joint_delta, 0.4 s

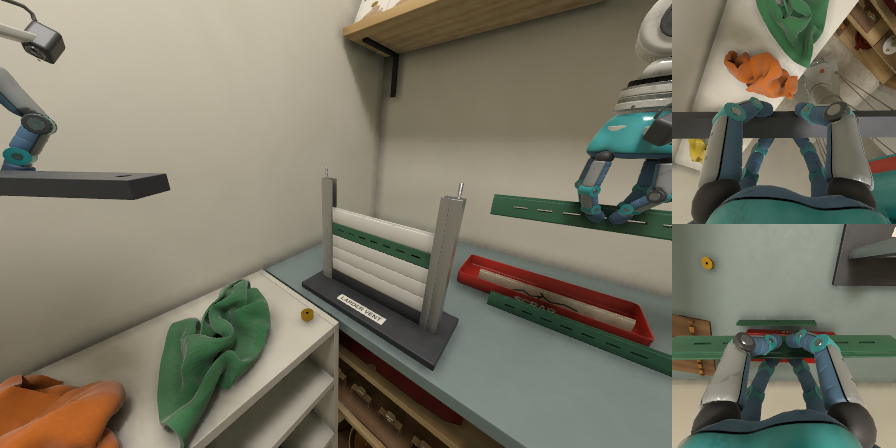R joints 103 96 -113 112 104 -71 38, 382 -450 266, -1 -1 -100, 99 -15 -1, 12, tips 0 -12 122, 12 0 123, 0 12 122, -12 0 122. L joints 86 65 -64 119 -77 94 9, 383 216 338, 0 -1 -100, 44 -90 1, 37, tips 0 25 122, 25 0 122, 0 -25 122, -24 0 122. Torso joints 511. Base. Head -12 21. Camera 167 -19 364, 91 -19 -36, -20 -98 0

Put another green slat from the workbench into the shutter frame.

R565454561474570396542488t500517489i474500481m500474482r524500484 L500500500500500500500485t499480490i477507488m491522489r530507483
